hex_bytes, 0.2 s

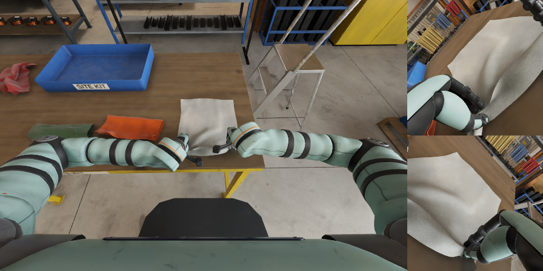R 97 521 274, -4 100 -8, 3 8 100, 0, tips 12 32 105, 18 40 105, 4 40 105. L -69 543 265, 3 100 1, -3 2 -100, 7, tips 12 -28 104, 17 -47 105, 3 -49 105. Base. Head 0 55. Camera 557, 0 86 52, 100 0 0

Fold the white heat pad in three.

800800800800800800FFF800800800800800800800800800800800800800800800FEB80E7B97E78008317F1800826800800800800800800
